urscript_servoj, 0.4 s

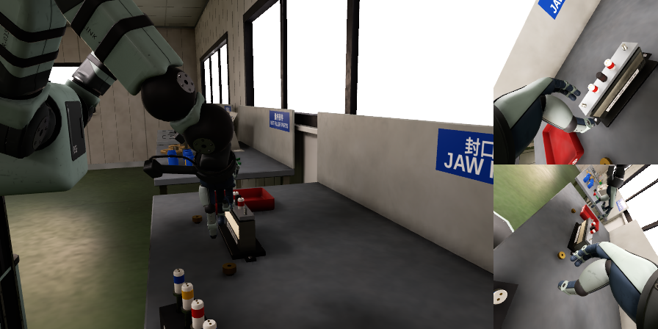R joints 156 32 -23 117 -25 -37 -96, 397 -291 1014, 2 1 -100, 26 97 2, 42, tips 13 12 105, 20 66 105, 5 66 105, -8 34 55. L joints 144 5 37 126 33 12 8, 462 70 1015, 0 2 -100, -99 15 1, 49, tips 13 -8 105, 20 -70 105, 5 -70 105, -8 -33 55. Torso joints 770. Base. Camera 320 -897 1231, 21 96 -18, 97 -22 -3
servoj([2.7243, 0.5522, -0.4046, 2.0466, -0.4306, -0.6381, -1.6761]) # right
rq_move(123) # right
set_thumb([0.013, 0.012, 0.105]) # right
set_index([0.020, 0.066, 0.105]) # right
set_middle([0.005, 0.066, 0.105]) # right
set_ring([-0.008, 0.034, 0.055]) # right
servoj([2.5127, 0.0910, 0.6422, 2.1922, 0.5788, 0.2163, 0.1340]) # left
rq_move(100) # left
set_thumb([0.013, -0.008, 0.105]) # left
set_index([0.020, -0.070, 0.105]) # left
set_middle([0.005, -0.070, 0.105]) # left
set_ring([-0.008, -0.033, 0.055]) # left
set_torso([0.770])
set_base([0.000, 0.000, 0.0000])

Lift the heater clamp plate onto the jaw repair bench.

servoj([2.8337, 0.5891, -0.7910, 2.0259, -0.5745, -0.5856, -1.5659]) # right
rq_move(122) # right
set_middle([0.005, 0.067, 0.105]) # right
servoj([2.4115, -0.1389, 0.7203, 1.9122, 0.6872, 0.0701, 0.3400]) # left
rq_move(101) # left
set_index([0.020, -0.069, 0.105]) # left
set_ring([-0.008, -0.034, 0.054]) # left
set_base([0.000, 0.000, 0.0002])
